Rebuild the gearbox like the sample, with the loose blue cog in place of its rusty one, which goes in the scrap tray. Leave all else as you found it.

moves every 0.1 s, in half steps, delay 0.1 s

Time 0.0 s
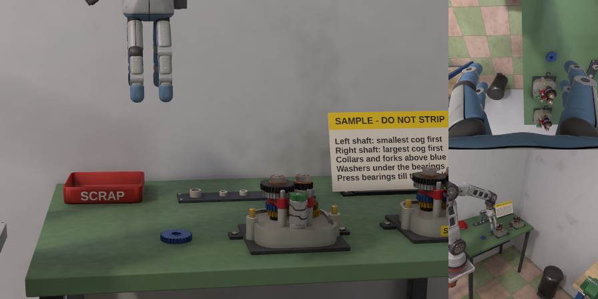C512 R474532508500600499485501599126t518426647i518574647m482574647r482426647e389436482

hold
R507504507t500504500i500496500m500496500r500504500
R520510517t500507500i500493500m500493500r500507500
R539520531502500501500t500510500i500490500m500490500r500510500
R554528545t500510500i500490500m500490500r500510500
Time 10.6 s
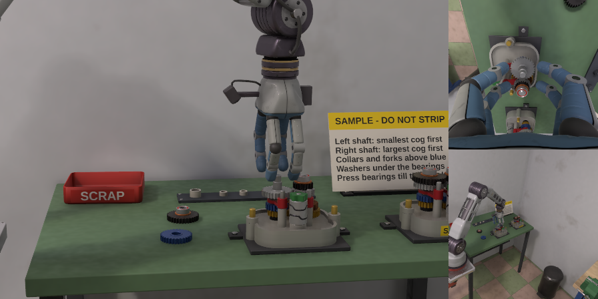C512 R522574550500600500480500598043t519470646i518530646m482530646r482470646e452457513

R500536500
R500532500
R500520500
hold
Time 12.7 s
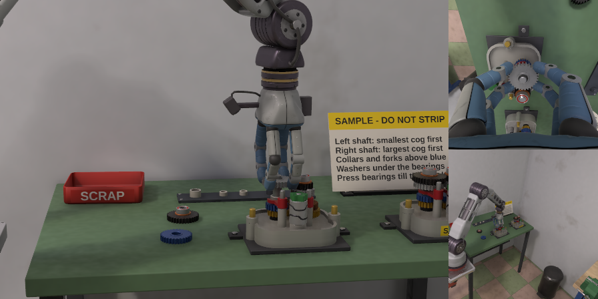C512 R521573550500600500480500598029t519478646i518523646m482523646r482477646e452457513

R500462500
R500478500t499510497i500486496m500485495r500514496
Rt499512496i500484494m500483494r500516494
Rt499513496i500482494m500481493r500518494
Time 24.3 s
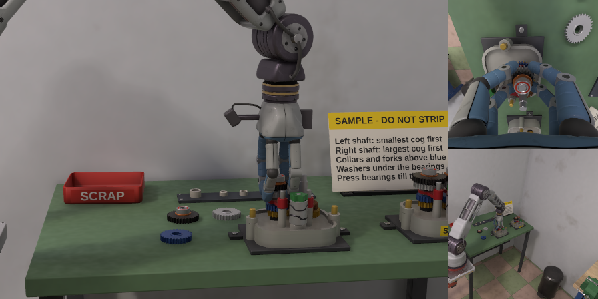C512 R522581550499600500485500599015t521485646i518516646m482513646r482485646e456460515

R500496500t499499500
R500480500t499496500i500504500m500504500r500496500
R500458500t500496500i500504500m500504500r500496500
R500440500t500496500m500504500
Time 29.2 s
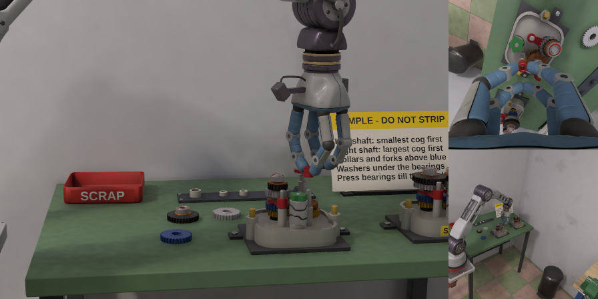C512 R537568545500600500443500582010t518487647i518513646m482505643r482494643e460462511

R480498558
R473500578
R467502592
R464510596
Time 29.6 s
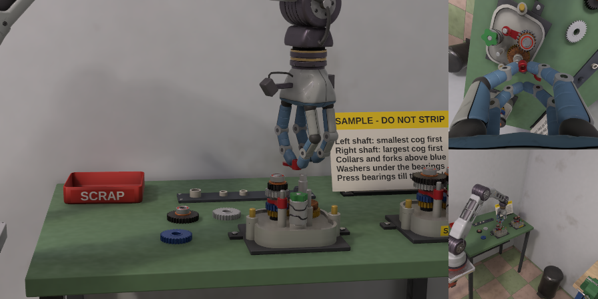C512 R531568561500600500443500582010t518487647i518513646m482505643r482494643e458463518

R468532590
R471556581
R478574566
R483580551
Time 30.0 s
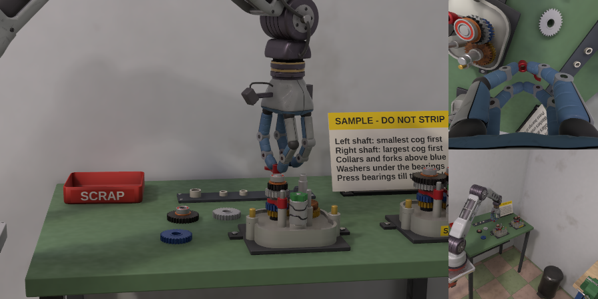C512 R525578578500600500443500582010t518487647i518513646m482505643r482494643e458470529

R490576531
R492566516
R496548507
R499532502
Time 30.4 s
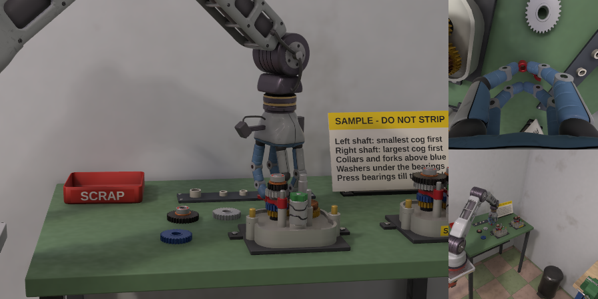C512 R523593583500600500443500582010t518487647i518513646m482505643r482494643e462476534

R500520500
R500516500
R500510500
hold
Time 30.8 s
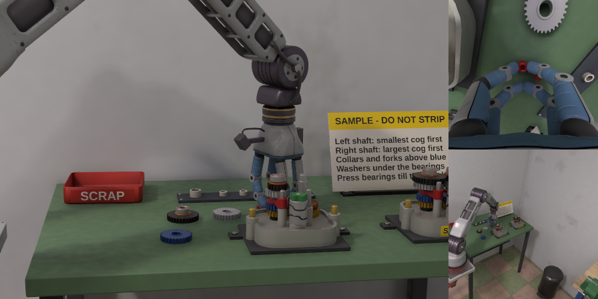C512 R523596583500600500443500582010t518486647i518512646m482505643r482494643e463478535

hold
Rt500508497i500490496m500494497r500506497
R500500500t500499500i500499500m500499500r500501500
Ri500501500m500501500r500499500
hold
Rt500500499i500501500m500501500r500499500
Rt500499500i500501500m500501500
Rt500495500i500505500m500505500r500495500
R500498500t500492499i500510500m500512501r500489501
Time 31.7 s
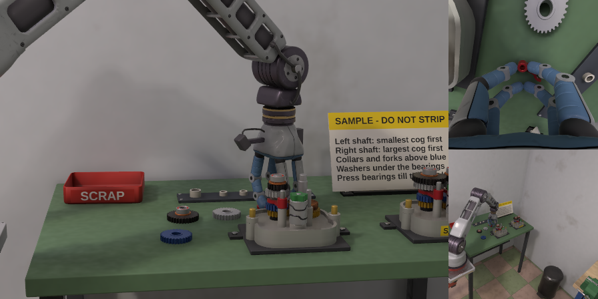C512 R523596583500600500443500582018t518481647i518516646m482509644r482490644e463478535

R500482500t500494500i500511500m500513502r500488502
R501462498i500507500r500490502
R505438491500498500500i500501500m500506501
R509420482500496500500t500501500m500503501r500497501
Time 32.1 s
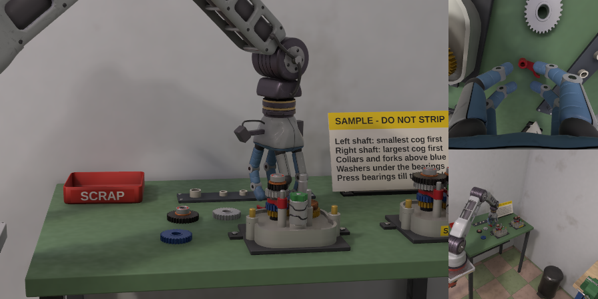C512 R524586581500600500443500582031t518477647i518524646m482521646r482479646e461474533

R515412465500492500500r500498501
R523414448500488500500
R529426431499486502500
R531440423499488502500
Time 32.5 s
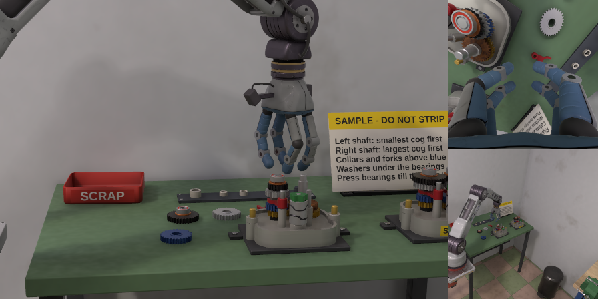C512 R528571572500600500437500578029t518478647i518523646m482522646r482478647e457466524

R534464422500488500500
R531486427500490500500
R523514444498494499500
R515532465498496499500
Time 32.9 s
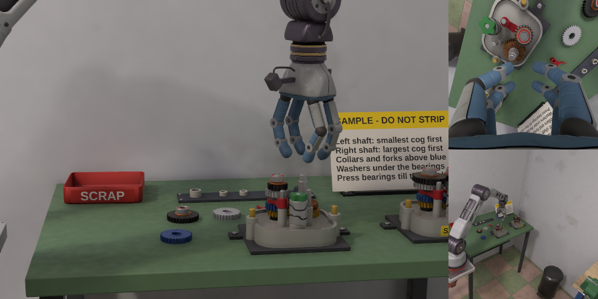C512 R534567557500600500432500573029t518478647i518523646m482522646r482478647e459464516

R508542484
R503542495
R500542500
R500540500
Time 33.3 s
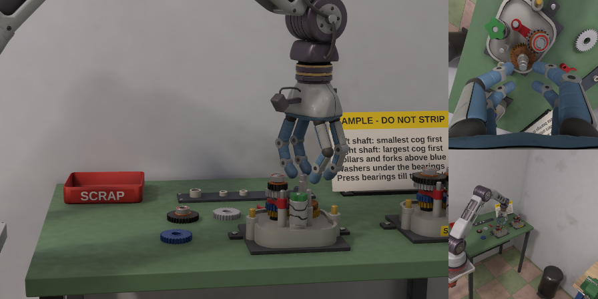C512 R536577555500600500431500572029t518478647i518523646m482522646r482478647e462466517

R500536500
R499532502
R499522502
R500508500
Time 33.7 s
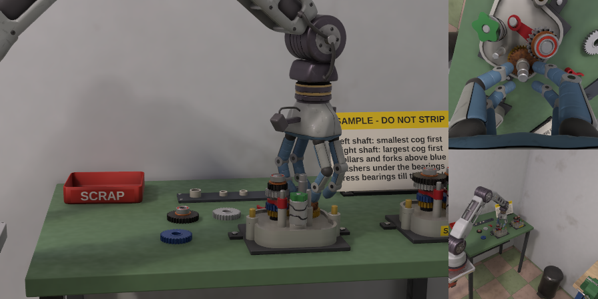C512 R535583555500600500431500572029t518478647i518523646m482522646r482478647e464469518

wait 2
Rt500502500i500499500m500499500r500502500
Rt500505500i500496500m500495500r500505500
Rt500505500
Rt500505500i500496500m500495500r500505500
